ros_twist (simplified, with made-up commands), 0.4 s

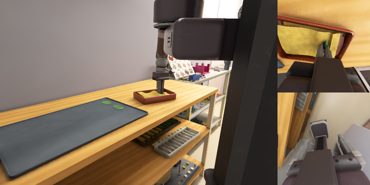R 322 -139 1098, 0 0 -100, 0 -100 0, 94. L 577 182 907, -1 0 -100, 50 -87 0, 8. Base. Camera -437 267 1195, 96 5 -29, 5 -100 2

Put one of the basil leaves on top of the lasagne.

right_twist: {linear: {x: 0.000, y: 0.000, z: 0.000}, angular: {x: 0.00, y: 0.00, z: 0.00}}
right_gripper: {position: 0.094}
left_twist: {linear: {x: -0.002, y: 0.001, z: -0.012}, angular: {x: 0.00, y: 0.01, z: 0.00}}
left_gripper: {position: 0.028}
cmd_vel: {linear: {x: 0.000, y: 0.000}, angular: {z: 0.000}}
